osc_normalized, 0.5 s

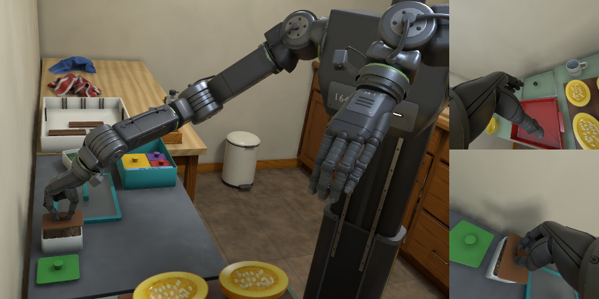R 562 -482 946, 0 0 -100, 69 -73 0, 11, tips 13 23 105, 20 46 106, 5 47 105, -8 36 47, -18 35 42. L 529 100 1276, 0 0 -100, -100 0 0, 81, tips 13 10 103, 18 -89 104, 3 -90 105, -11 -90 102, -24 -88 86. Base. Camera 1021 268 1511, -75 -53 -40, -61 78 12

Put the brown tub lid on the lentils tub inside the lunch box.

[0.005, -0.006, -0.137, 0.016, -0.014, -0.019, 1.00, 0.000, 0.000, 0.000, 0.000, 0.000, 0.000, 0.000, 0.000, 0.000, 0.000, 0.000, 0.000, 0.000, 0.000, 0.000, 0.000, 0.000, 0.000, 0.000, 0.000, 0.000, -1.00, 0.000, 0.000, 0.000, 0.000, 0.000, 0.000, 0.000, 0.000, 0.000, 0.000, 0.000, 0.000, 0.000, 0.000, 0.000, 0.000, 0.000, 0.000]
